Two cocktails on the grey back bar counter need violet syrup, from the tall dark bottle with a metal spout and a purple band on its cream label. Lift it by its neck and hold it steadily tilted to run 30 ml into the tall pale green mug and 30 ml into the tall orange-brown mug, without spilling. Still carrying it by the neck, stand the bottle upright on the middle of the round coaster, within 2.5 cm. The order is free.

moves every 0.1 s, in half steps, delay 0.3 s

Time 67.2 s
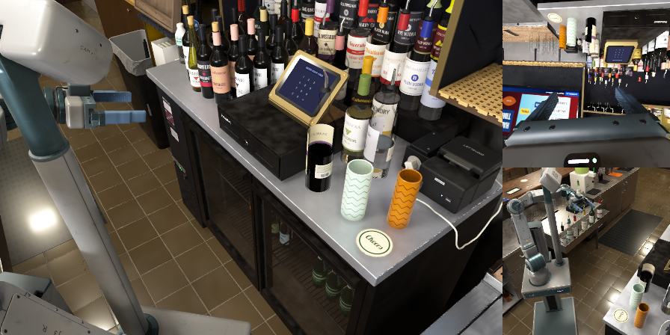C540 R437601417585529544451514586110e408587306

hold
R489500490502498501500
R475502474505494503500
R452502454511486505500
R432502435515482510500
R421504425517480511500
R418504421517480511500
R421504421517480511500
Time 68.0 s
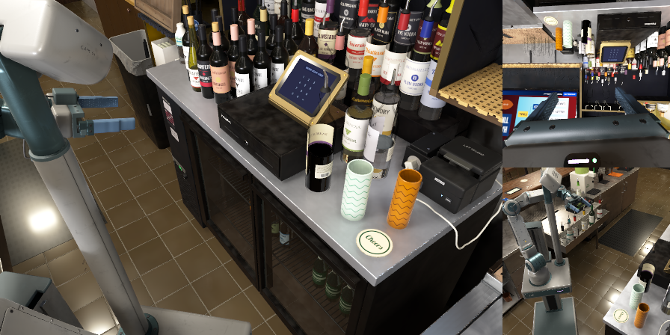C540 R431601410581529551445508583110e409587299

R422504419519480512500
R425504418520480510500
R426504416520480510500
R435500412520482510500
R444500405519482512500
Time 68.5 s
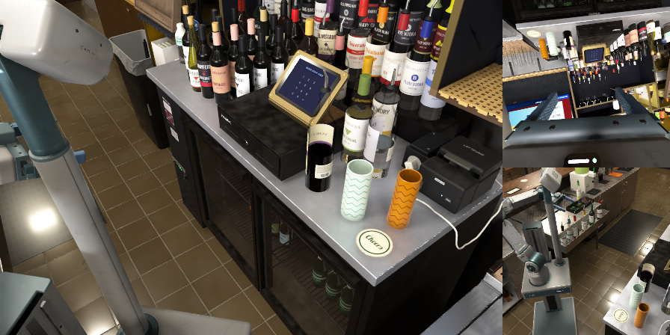C540 R410603390567527569431489571110e413594275

R463498399519484512500
R486496394520484510500
R512492394520486510500
R537490400518488509500
R559488409515492510500
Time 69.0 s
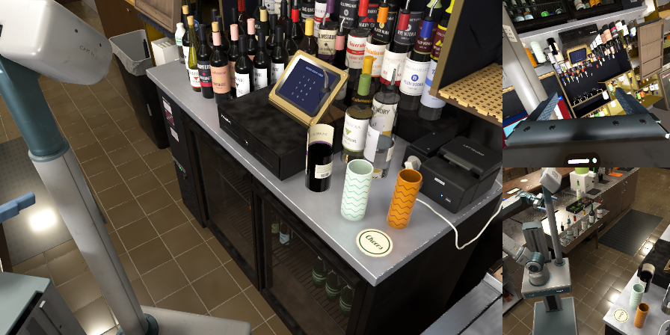C540 R396603365552519583422470556110e420605253

R573486420513494509500
R584484430512496508500
R591482438512496508500
R598480451510498507500
R603480460508500506500
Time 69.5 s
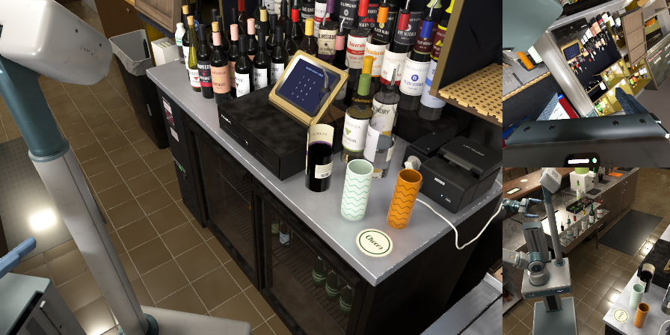C540 R409600341543510590421456542110e443620234

R606480475506500505500
R609480487506500505500
R609482510504500504500
R605484532503500504500
R593488555504500502500
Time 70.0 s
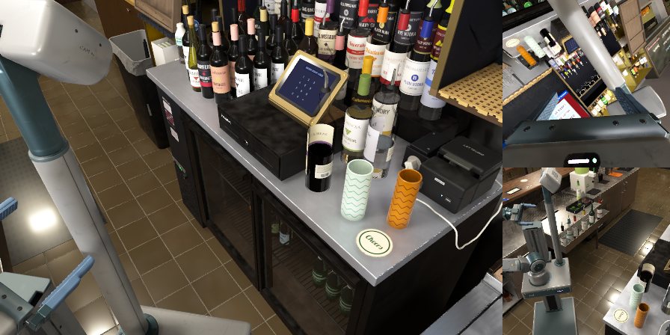C540 R435594331540505592423448536110e468633227

R582492572
R572494585
R565496593503500499500
R561496597504498497500e502452523
R558496598502498496500e501442530
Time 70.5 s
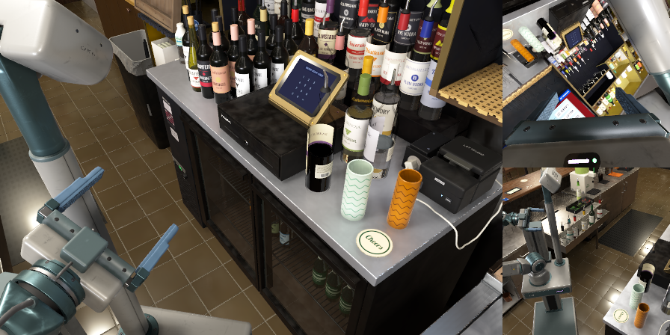C540 R460591343539504592424445534110e482637229

R555496601500498496500e497434537
R553498600501496494500e494434539
R556500599501496494500e494434544
R557502597501494494500e497434550
R558508598502492492500e508438555
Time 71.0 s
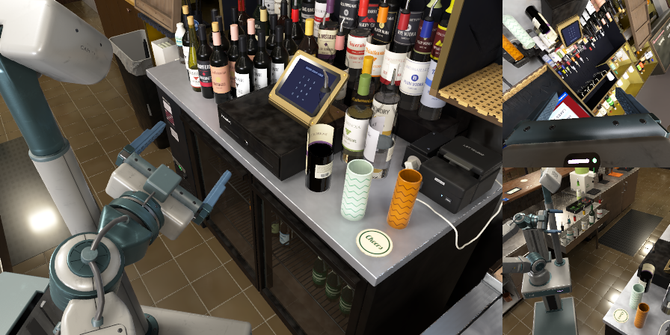C540 R475591368537503593422447532110e483624236

R559512597500490491500e522444560
R564516592496488489500e537454565
R567518589493486487500e548464569
R572522585489486486500e542468568
R575524582487484487500e519460565
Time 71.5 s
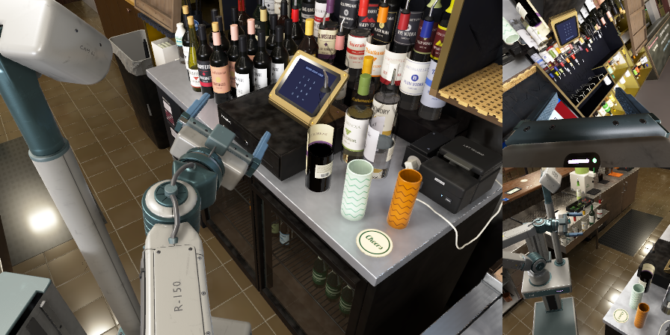C540 R490593393529501596417451526110e485608249

R567522567483484485500e471442562
R556514550482488487500
R548508537484490488500e369408580
R545508536481490488500e384422599
R550514534472492488500e409442611
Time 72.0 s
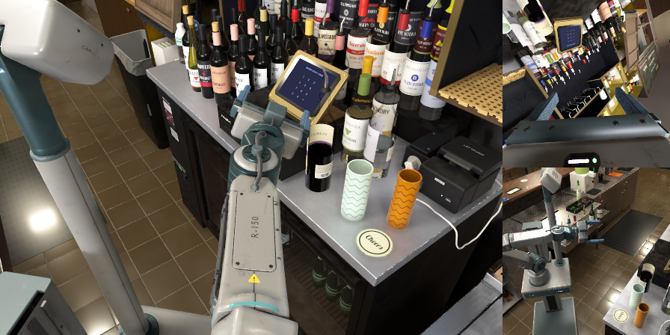C540 R507599413516510598408464518110e491597266

R547516526466494488500
R535512520462496486500
R528508512462498488500
R525506504462502488500
R519504498466504488500
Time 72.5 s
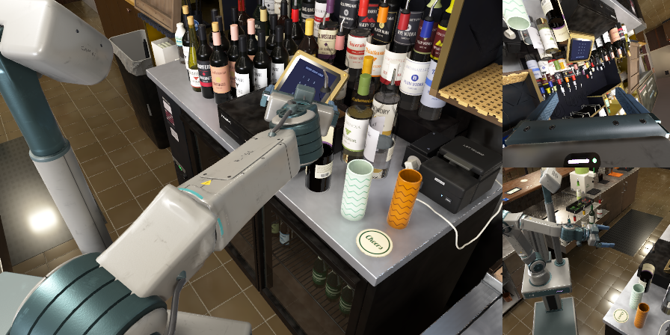C540 R519602422511531595404479518110e464579291

R511502496470504488500
R509500496476504490500
R506500496481504493500
R502500496488502496500
hold
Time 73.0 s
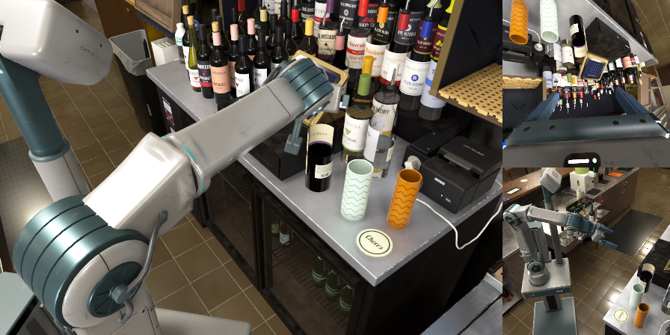C540 R524603422517556581403496524110e458576306

R501498498498500499500
hold
hold
R504514515504500500467
R509530531510500498500
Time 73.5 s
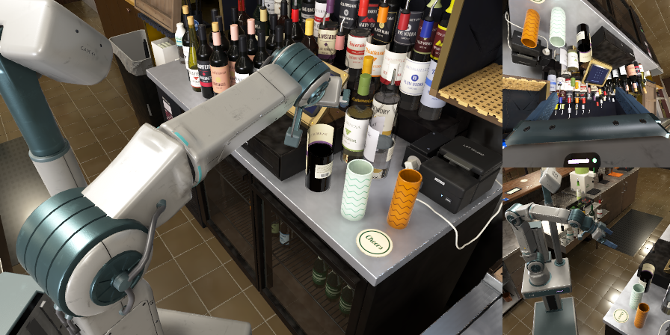C540 R524603422520562576403500525110e458576309

R515548555515500496500
R519560570521500495500
R522562573523500494500
R522560572521500493500
R522556569521500493500
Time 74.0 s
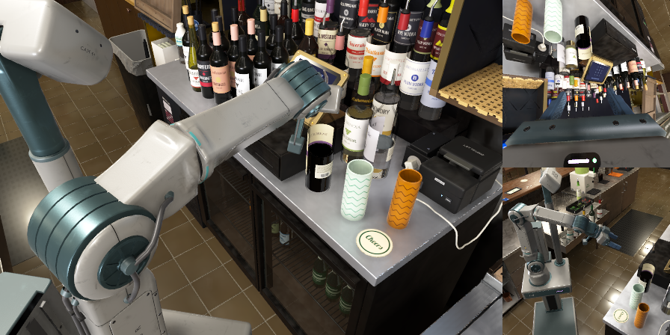C540 R527610430521555581403500525077e458576313

R520554568523500494500
R521552571523500494500e511518590
R523550579526500493500e512528602
R522550585529500492500e512538611
R527548585529502492500
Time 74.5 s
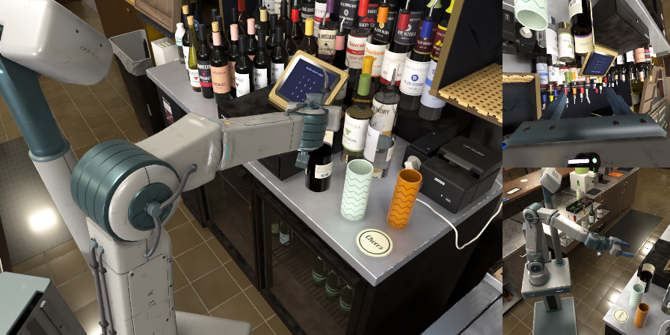C540 R532626448523537590403500525077e461578331

R527538580529502492500
R523530574526500493500
R519522565523500494500
R514514556519500494500
R512508544515500496500
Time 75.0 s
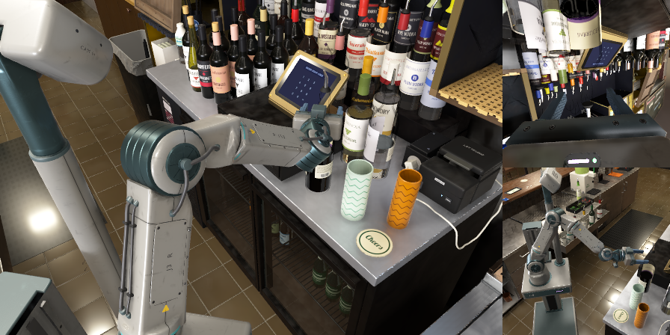C540 R538638469525514596403500525077e464588359

R508504533510500498500
R505500521
R500498509503500499500
hold
hold
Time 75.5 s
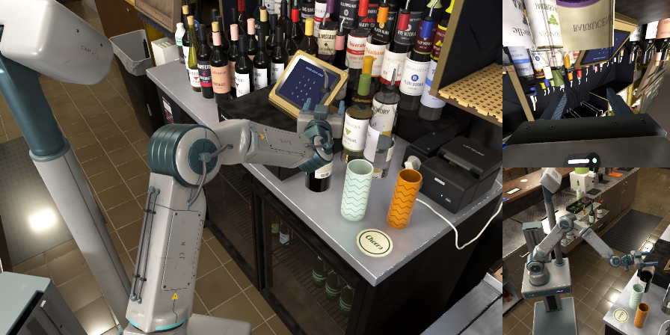C540 R542641482525501597403500525077e468599374

R501500498500500500460
R499500497500500500460
R498500499500500500460
R500500500500500500463
R500500500
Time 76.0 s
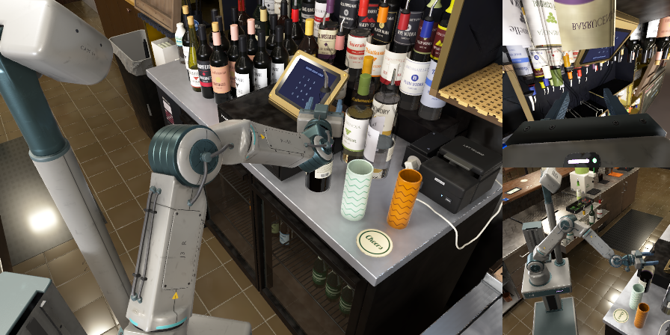C540 R542641482525500597403500525050e468600375

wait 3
R500492500
R500482500
R500466500
R499448497
R498442495
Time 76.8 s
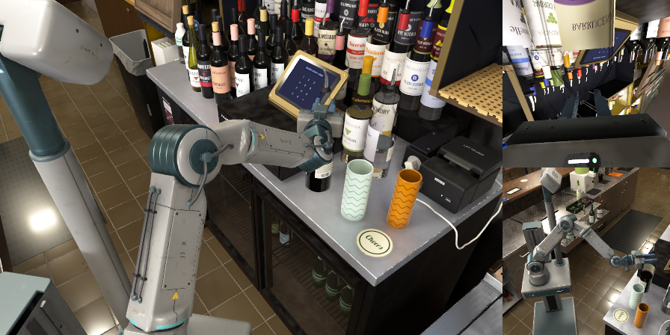C540 R542641482525500597403500525029e468600375

R498450495
R498468499
hold
hold
hold
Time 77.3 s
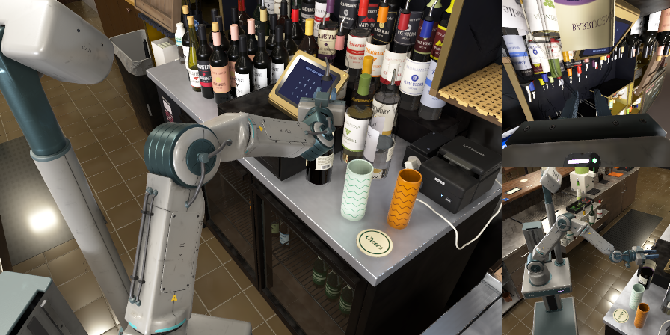C540 R542632483525501597403500525029e468596371

hold
hold
R498492495
R496490494
hold
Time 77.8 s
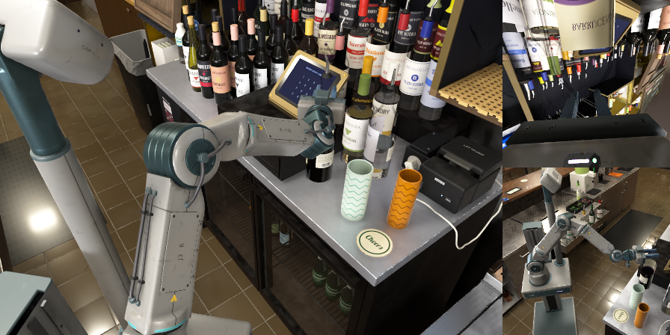C540 R542631483525500597403500525029e468596371

hold
hold
R502480492501500503500
R504466484502500505500
R506450474503502508500
R508446470504502509500
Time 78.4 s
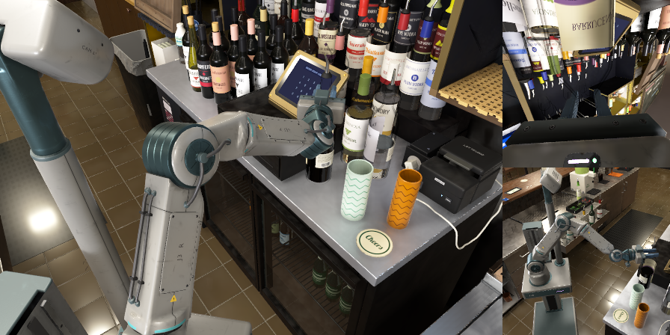C540 R542631482525500597403500525029e468596370

R511444470506502514500
R512442468507502517500
R508444466508500520500
R506450465511502523500
R505462467511502528500
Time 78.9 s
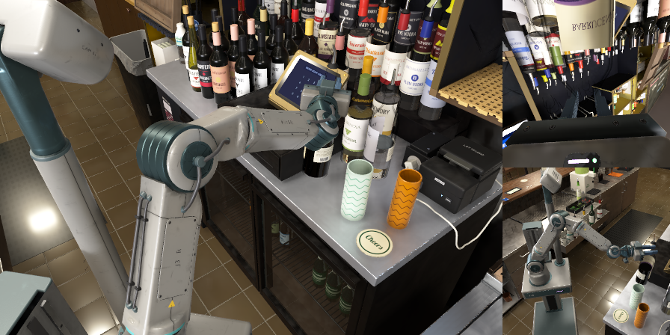C540 R544621477526501596404491526029e468591363

R504470470512502530500
R504480470512502535500
R501490471514504538500e495490482
R498502472513504540500
R495510475513502540500
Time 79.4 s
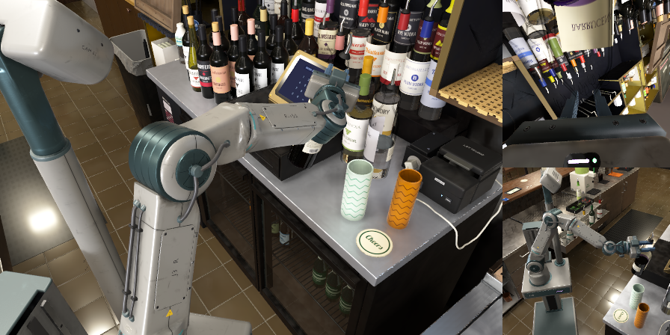C540 R545612469527501596408469526029e469586354

R499518475513502540500
R498524477514504543500
R494532481514504543500
R490540484515502546500
R491548487515502546500
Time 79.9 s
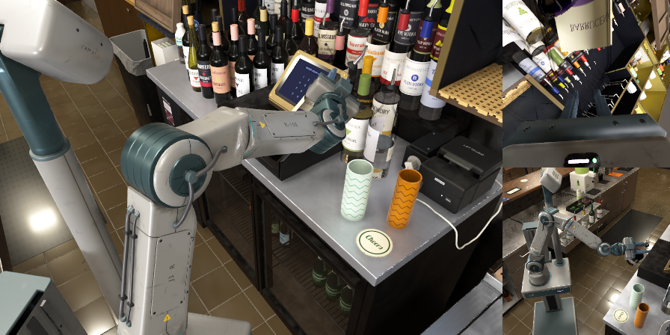C540 R546614463529500596423441523029e468584349

R492552489515502546500
R492554494517502546500
R492558498519502547500
R492558503521502548500
R489558504520500550500
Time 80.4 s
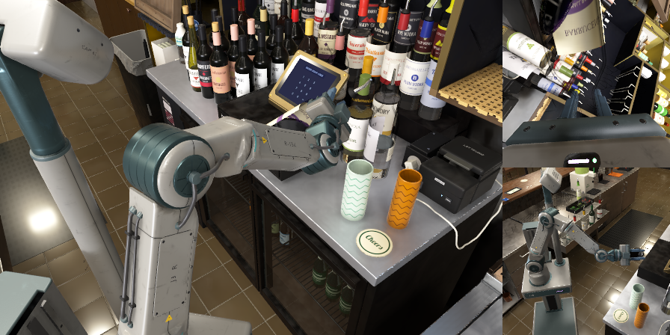C540 R544626459532501595446418519031e469584349

R494554504521504548500e513520533
R495556506520504546500
R493550510517502542500
R494544508517500538500
R498532504515500532500
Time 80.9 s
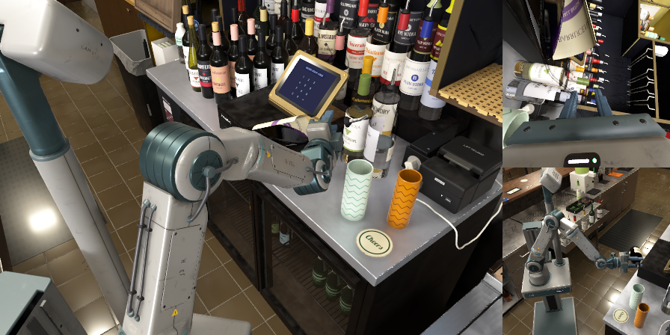C540 R543642460534501594477403509032e472588356

R496522503513500527500
R497508501
hold
R499494497509500513500
R499492497
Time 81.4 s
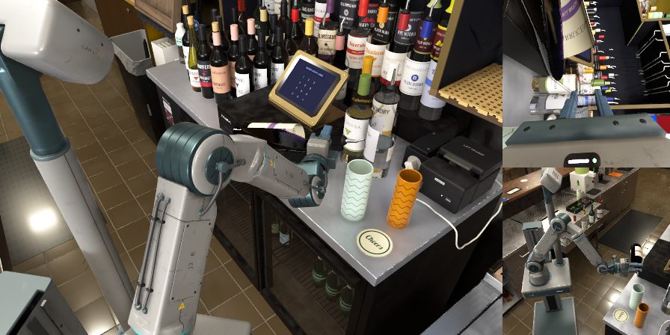C540 R542654462535501594497400502032e475593363

R500494500
R507500513513500520500
R513506524518500527500
R510508521524500537500
R500504509529500541500
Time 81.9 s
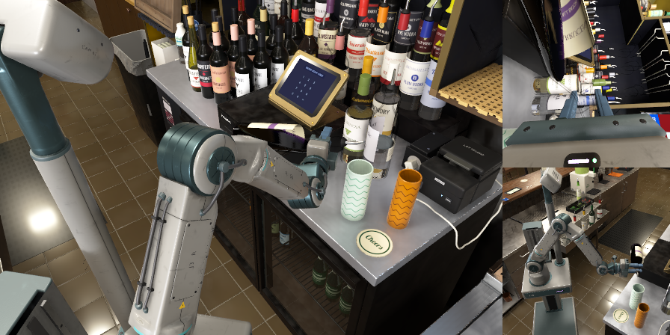C540 R542655463535501594498400502032e475593364

R493496501530498544500
R494490499529498546500
R496484503527500545500
R497480501526502542500
R499474497528500543500
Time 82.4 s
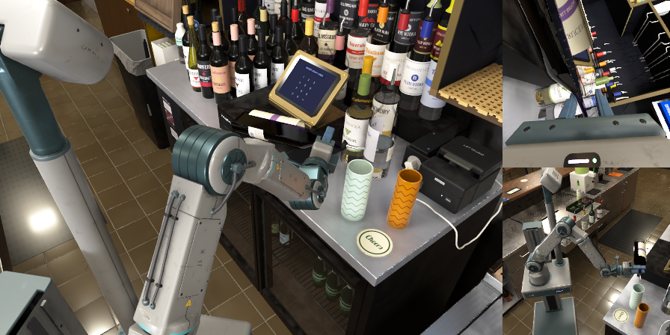C540 R543658467535495593519403488033e480597368

R503472495529498546500
R507470495527498545500
R508470493526500542500
R509472491524500541500
R512474490525500539504e502496492
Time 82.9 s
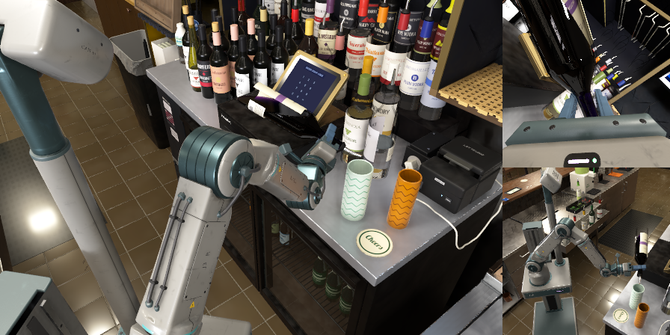C540 R543654467538488592548418470033e482597366

R514476489523500534500e501496494
R511478492519500529500e504496491
R509480491513500522500
R506482492511500519500
R503488495
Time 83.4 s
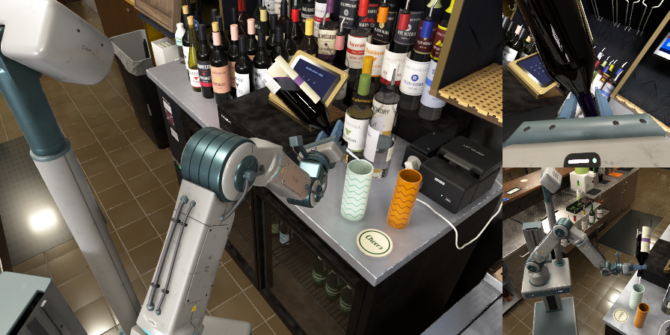C540 R546649466542483589569443456033e484596363

hold
hold
hold
R499494497505500507500
hold
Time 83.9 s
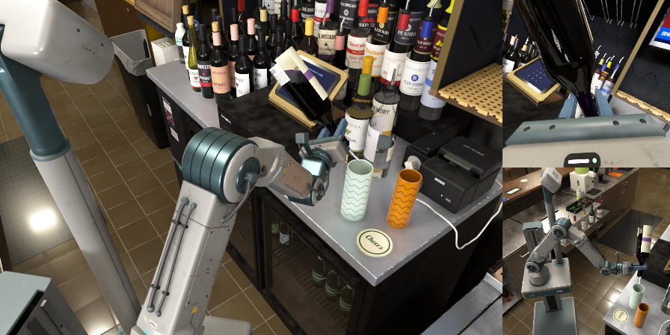C540 R548647465544483588574451454033e484595361

hold
hold
hold
hold
hold
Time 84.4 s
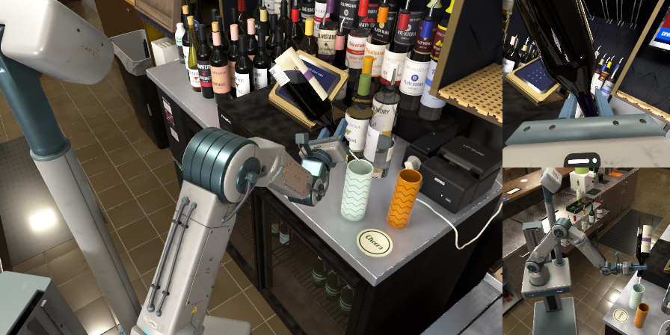C540 R547647465544483588574452454033e485595362

hold
hold
hold
hold
hold
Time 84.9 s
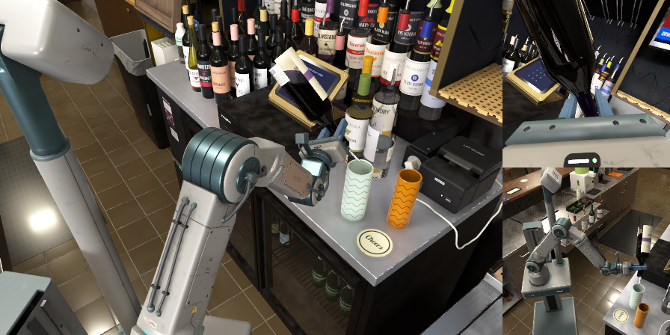C540 R547647465544483588574452454033e484595362

hold
hold
hold
hold
hold
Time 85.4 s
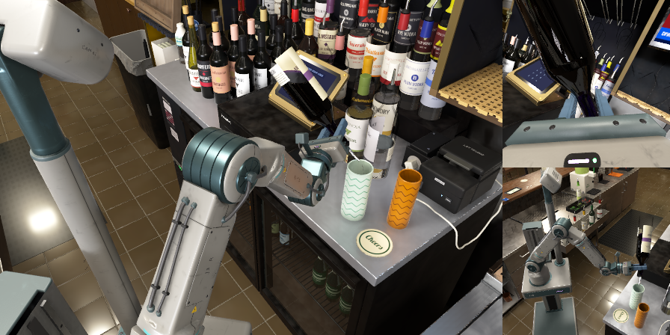C540 R547647465544483588574452454033e485595362

hold
hold
hold
hold
hold
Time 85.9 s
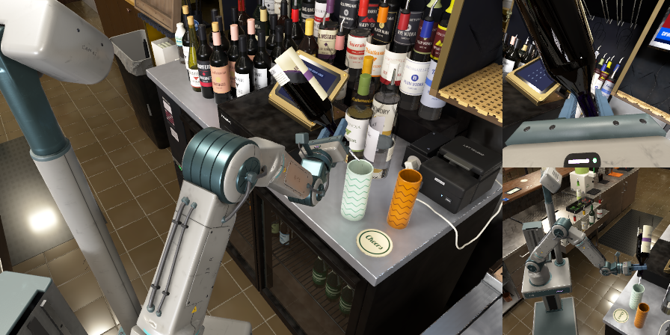C540 R547647465544483588574452454033e485595362

hold
hold
hold
hold
hold
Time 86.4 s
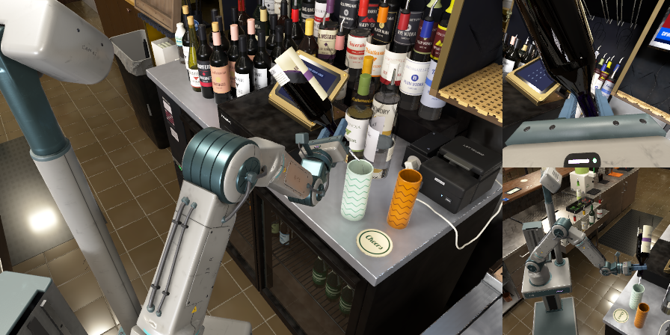C540 R547647465544483588574452454033e485595362

hold
hold
hold
hold
hold
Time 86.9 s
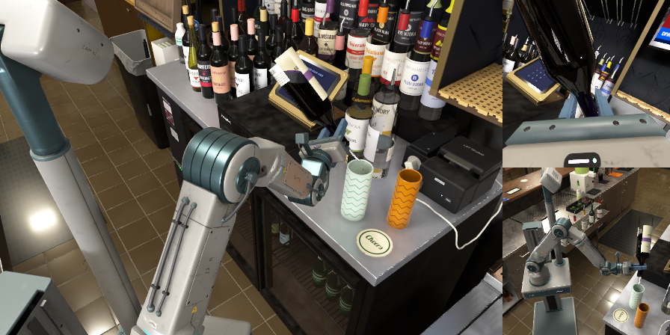C540 R547647465544483588574452454033e485595362

hold
hold
hold
hold
hold
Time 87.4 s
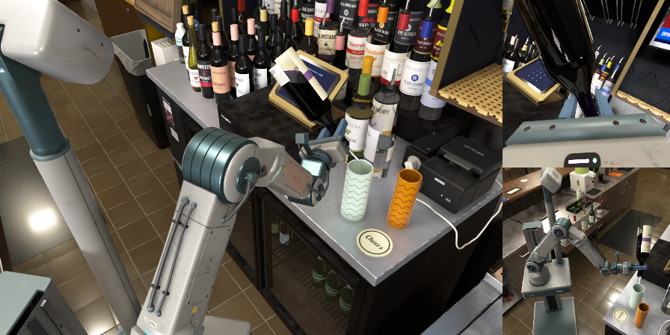C540 R547647465544483588574452454033e485595362

hold
hold
hold
hold
hold
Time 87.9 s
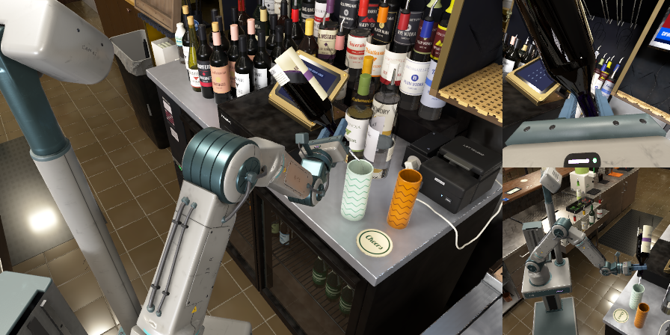C540 R547647465544483588574452454033e485595362

hold
hold
hold
hold
hold
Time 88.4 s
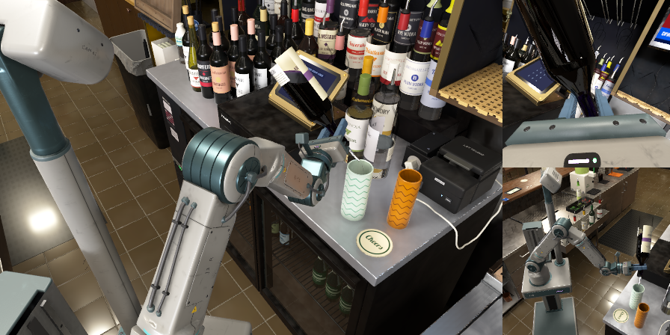C540 R547647465544483588574452454033e485595362

hold
hold
hold
hold
hold
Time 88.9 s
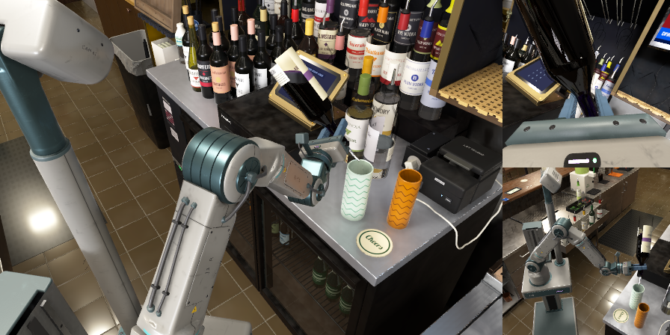C540 R547647465544483588574452454033e485595362

hold
hold
hold
hold
hold
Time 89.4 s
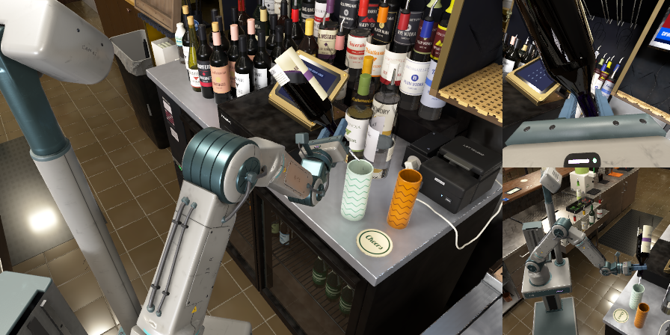C540 R547647465544483588574452454033e485595362

hold
hold
hold
hold
hold
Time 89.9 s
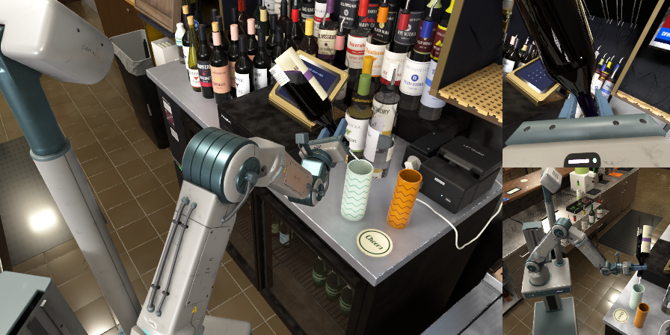C540 R547647465544483588574452454033e485595362

hold
hold
hold
hold
hold
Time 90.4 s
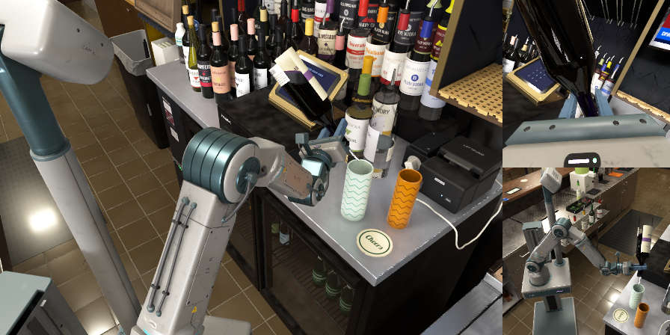C540 R547647465544483588574452454033e485595362

hold
hold
hold
hold
hold
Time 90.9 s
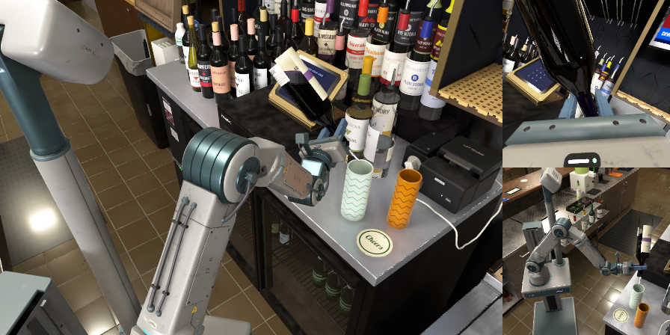C540 R547647465544483588574452454033e485595362

hold
hold
hold
hold
hold
